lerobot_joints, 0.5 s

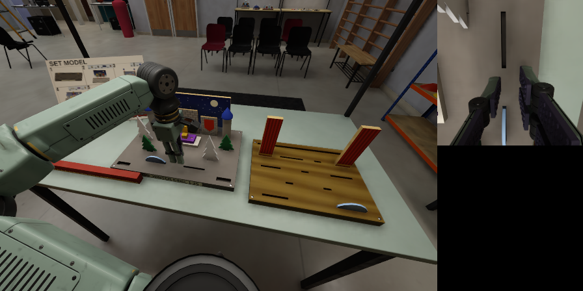R joints -65 105 74 116 68 97 60, 632 21 67, -1 -2 -100, -91 42 0, 21. Torso joints 607. Base. Camera 236 -19 467, 71 -17 -69, -23 -97 0
{"j1.pos": -64.9, "j2.pos": 105.0, "j3.pos": 73.7, "j4.pos": 116.2, "j5.pos": 67.9, "j6.pos": 96.7, "j7.pos": 59.5, "grip.pos": 17, "t1.pos": 606.9, "forward.pos": 0.0, "left.pos": 0.0, "turn_left.pos": 0.0}

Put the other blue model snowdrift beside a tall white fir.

{"j1.pos": -55.5, "j2.pos": 108.0, "j3.pos": 71.4, "j4.pos": 125.7, "j5.pos": 61.8, "j6.pos": 90.6, "j7.pos": 40.3, "grip.pos": 17, "t1.pos": 606.9, "forward.pos": 0.0, "left.pos": 0.1, "turn_left.pos": 0.0}
